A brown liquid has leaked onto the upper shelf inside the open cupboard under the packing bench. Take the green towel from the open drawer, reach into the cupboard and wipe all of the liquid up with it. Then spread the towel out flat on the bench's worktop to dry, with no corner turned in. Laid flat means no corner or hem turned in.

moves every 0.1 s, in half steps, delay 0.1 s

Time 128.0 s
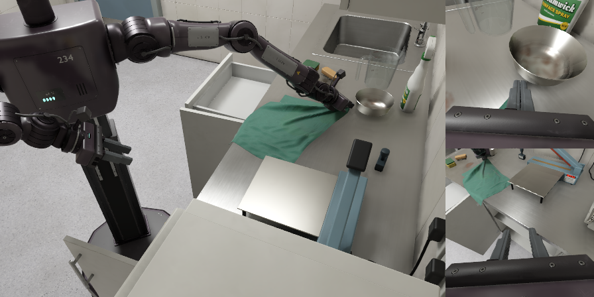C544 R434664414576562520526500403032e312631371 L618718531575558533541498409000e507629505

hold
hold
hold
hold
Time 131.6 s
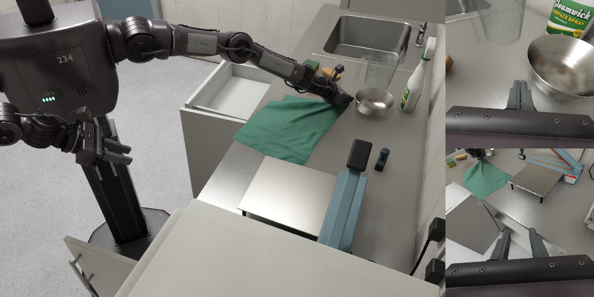C544 R434664414576562520526500403032e313631371 L620718542578555532538500407000e504638506

hold
hold
hold
hold
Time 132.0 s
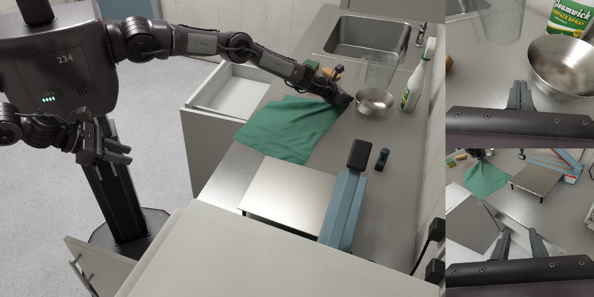C544 R434664414576562520526500403032e313631371 L620718542578555532538500407000e504638506

hold
hold
hold
hold
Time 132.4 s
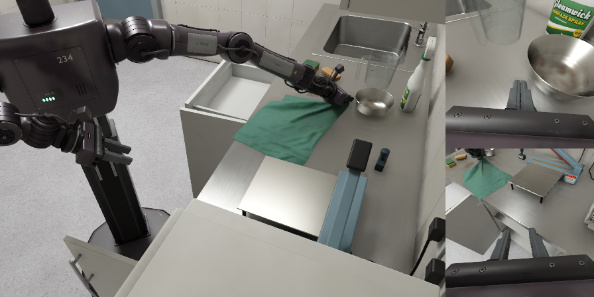C544 R434664414576562520526500403032e313631371 L620718542578555532538500407000e504638506

hold
hold
hold
hold
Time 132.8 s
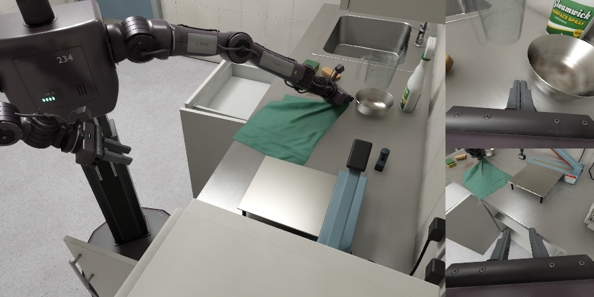C544 R434664414576562520526500403032e313631371 L620718542578555532538500407000e504638506

hold
hold
hold
hold
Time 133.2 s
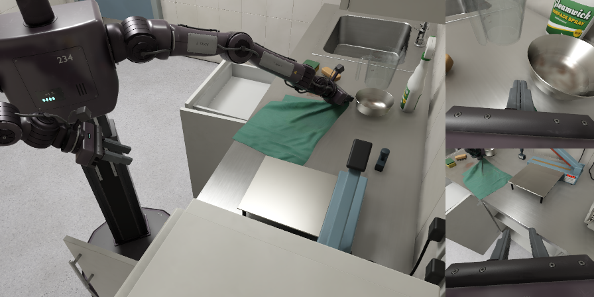C544 R434664414576562520526500403032e313631371 L620718542578555532538500407000e504638506

hold
hold
hold
hold
